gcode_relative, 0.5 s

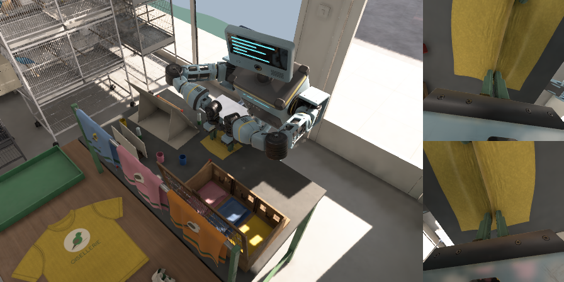R 346 -142 13, 0 0 -100, 100 -4 0, 13. L 349 -9 14, 0 0 -100, -100 1 0, 6. Base. Camera 1248 694 1242, -51 -48 -72, -69 73 0

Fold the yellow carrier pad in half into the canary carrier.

T1 G91 G1 X-0.1 Y1.7 Z6.5 A0.0 B0.0 C0.0 S7.3
T2 G91 G1 X-0.4 Y-1.6 Z6.0 A0.0 B0.0 C-0.4 S6.0
